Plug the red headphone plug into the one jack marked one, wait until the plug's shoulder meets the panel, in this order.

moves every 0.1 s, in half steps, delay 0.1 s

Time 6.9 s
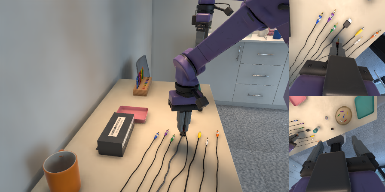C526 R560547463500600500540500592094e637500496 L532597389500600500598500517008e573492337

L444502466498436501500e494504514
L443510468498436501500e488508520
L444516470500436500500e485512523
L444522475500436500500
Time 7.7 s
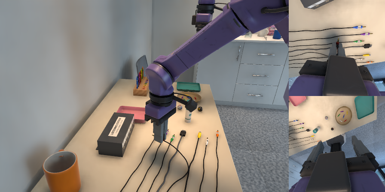C526 R560547464500600500540500592094e637500496 L511602379501600500554500584008e567496345

L453530495500438500500
L453528500500452500500
L456524502500466500500
L459518503501482502500
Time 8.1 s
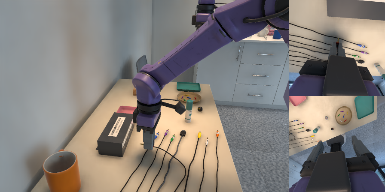C526 R560547464500600500540500592094e637500496 L504606378501600500525500597008e564501349

L466510504
L477504503
L486500503
L492500502
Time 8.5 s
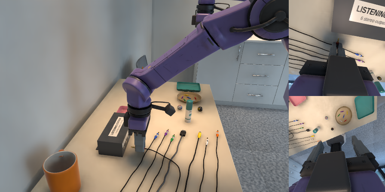C526 R560547464500600500540500592094e637500496 L498609379500600500518500598008e560505351

hold
hold
hold
L495502498498498501500
L488506499498496501500
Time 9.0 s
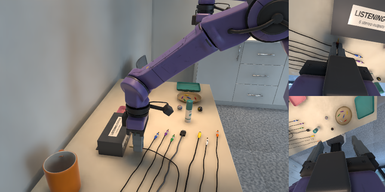C526 R560547464500600500540500592094e637500496 L497609379500600500518500598008e560506351

L482506500
L479504502
L481502503
L481498503
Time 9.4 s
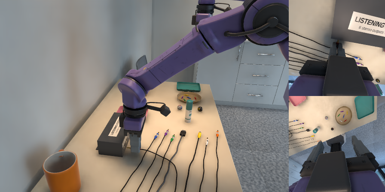C526 R560547464500600500540500592094e637500496 L494610379500600499516501599008e558508352

L486498503
L486500503
hold
hold
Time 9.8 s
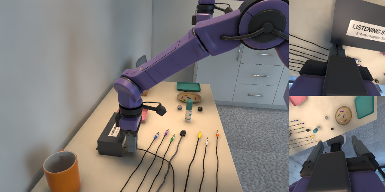C526 R560546464500600500540500592094e637500496 L491610380500600500516500599008e557510353

hold
hold
L491500500
L483500502
L479500502
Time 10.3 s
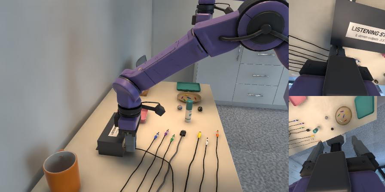C526 R560546464500600500540500592094e637500496 L491610380500600500516500599008e557510353

L477500503
L481500503
hold
L487500502
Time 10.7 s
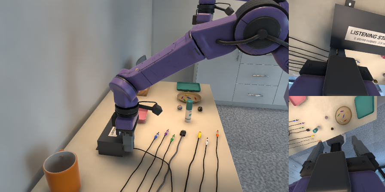C526 R561546463500600500540500592094e637500496 L489610380501600499516500599008e555513353

L493500499
L497500499
L502500499
hold
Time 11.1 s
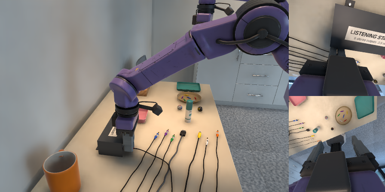C526 R560546464500600500540500592094e637500496 L489610380500600500516500599008e556512353

hold
hold
L500500500500500500514
hold
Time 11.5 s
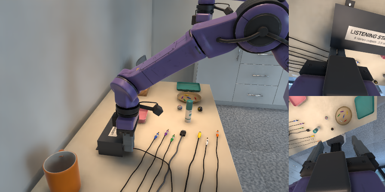C526 R560547464500600500540500592094e637500496 L489610380500600500516500599009e556511353

hold
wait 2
L500498500
L500494500500500500508
L502480499
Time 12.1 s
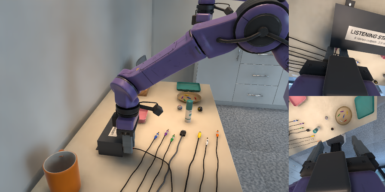C526 R560547464500600500540500592094e637500496 L489610380500600500516500599023e556511353

L504464500500500500517
L514440497
L525420496
L540406495
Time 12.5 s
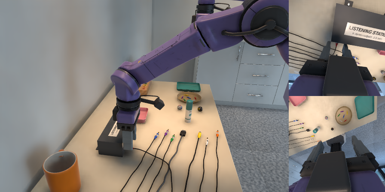C526 R560547464500600500540500592094e637500496 L490603380500600500516500599040e558508352

L553404493
L556420491
L550442492
L533470494
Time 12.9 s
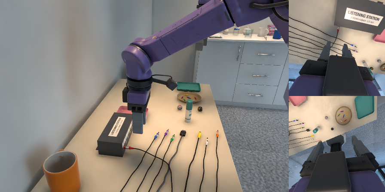C526 R560546464500600500540500592094e637500496 L500586379499600500516500599040e570495348

hold
L504498498
hold
hold
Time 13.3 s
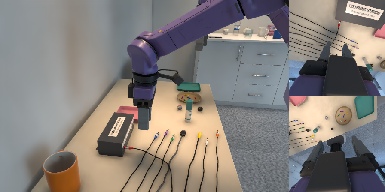C526 R560547464500600500540500592094e637500496 L502585378500600500516501599040e571494348

hold
hold
hold
hold
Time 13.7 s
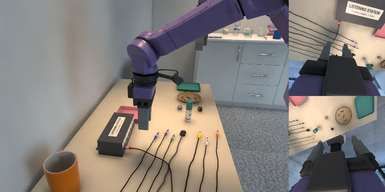C526 R560547464500600500540500592094e637500496 L502585378500600500516500599040e571494348

hold
hold
hold
hold
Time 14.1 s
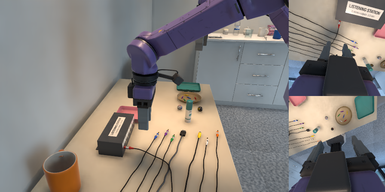C526 R560547464500600500540500592094e637500496 L502585378500600500516500599040e571494348

done
